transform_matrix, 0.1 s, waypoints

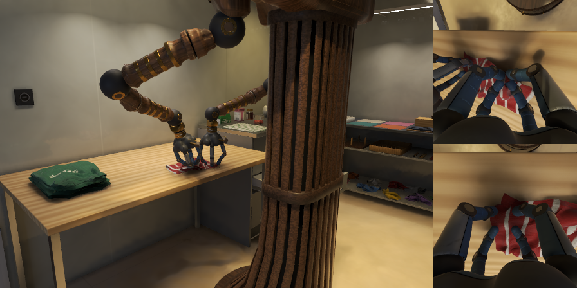R 543 -128 821, 0 0 -100, 70 72 0, 51, tips 0 -35 179, 36 0 179, 0 36 179, -36 0 179. L 509 51 856, 0 -40 -92, -71 64 -28, 10, tips 0 16 174, 13 1 172, 0 -14 172, -13 1 173. Base. Camera -684 1067 1319, 69 -69 -22, -71 -71 0
right matrix: -0.717 0.697 0.004 0.543 0.697 0.717 0.000 -0.128 -0.003 0.002 -1.000 0.821; gripper: 0.051; thumb: 0.000 -0.035 0.179; index: 0.036 0.000 0.179; middle: 0.000 0.036 0.179; ring: -0.036 0.000 0.179
left matrix: -0.700 -0.714 0.002 0.509 -0.654 0.640 -0.403 0.051 0.287 -0.284 -0.915 0.856; gripper: 0.010; thumb: 0.000 0.016 0.174; index: 0.013 0.001 0.172; middle: 0.000 -0.014 0.172; ring: -0.013 0.001 0.173
base: 0.000 0.000 0.000

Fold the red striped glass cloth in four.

right matrix: -0.717 0.697 0.007 0.543 0.697 0.717 0.006 -0.128 -0.001 0.009 -1.000 0.818; gripper: 0.052; thumb: 0.000 -0.036 0.179; ring: -0.036 0.000 0.178
left matrix: -0.701 -0.713 0.006 0.509 -0.657 0.643 -0.393 0.052 0.277 -0.280 -0.919 0.855; gripper: 0.000; thumb: 0.000 -0.005 0.160; index: -0.016 0.000 0.150; middle: 0.000 0.015 0.151; ring: 0.016 0.000 0.150
